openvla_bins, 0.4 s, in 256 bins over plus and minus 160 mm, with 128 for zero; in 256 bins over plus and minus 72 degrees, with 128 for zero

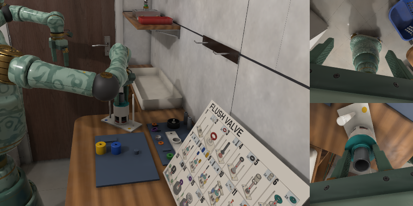R -149 -12 1197, -3 91 40, -61 30 -73, 47. L -501 -220 1431, -3 91 40, 73 30 -61, 110. Base. Camera 594, 3 -91 -40

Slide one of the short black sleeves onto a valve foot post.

130 105 116 127 128 127 109 128 128 128 128 128 128 255 128 128 128
